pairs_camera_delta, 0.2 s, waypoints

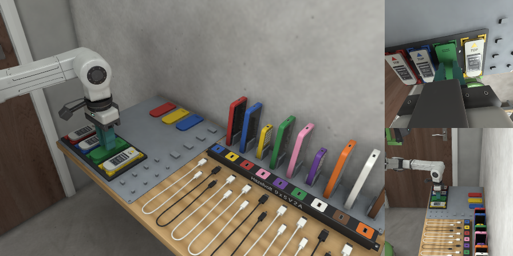R -245 42 804, -2 82 58, 75 40 -53, 20. Base. Camera 544, 2 -82 -58

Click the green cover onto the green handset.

position x=+14 y=-17 z=+6 rotation rx=+0.1 ry=+0.0 rz=+0.0 grip=+32 | base forward=+0 left=+0 turn_left=+0.0
